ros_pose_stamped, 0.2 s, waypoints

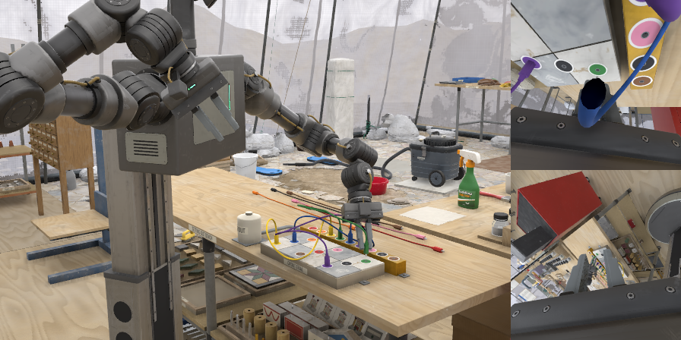R 358 -362 501, 37 47 -80, -70 -42 -57, 24. L 454 276 82, 26 -45 -85, 87 50 0, 13. Base. Camera 882 -1325 659, -42 88 -21, 90 43 -2
right_pose: {position: {x: 0.3579, y: -0.3615, z: 0.5013}, orientation: {x: -0.841, y: 0.440, z: -0.060, w: 0.309}}
right_gripper: {position: 0.0241}
left_pose: {position: {x: 0.4540, y: 0.2762, z: 0.0819}, orientation: {x: 0.483, y: 0.832, z: -0.136, w: 0.236}}
left_gripper: {position: 0.0127}
base: {forward: 0.0000, left: 0.0000, turn_left: 0.000}

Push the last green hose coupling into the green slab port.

right_pose: {position: {x: 0.3575, y: -0.3613, z: 0.5015}, orientation: {x: -0.841, y: 0.440, z: -0.060, w: 0.309}}
left_pose: {position: {x: 0.4531, y: 0.2761, z: 0.0748}, orientation: {x: 0.483, y: 0.832, z: -0.136, w: 0.236}}
left_gripper: {position: 0.0000}
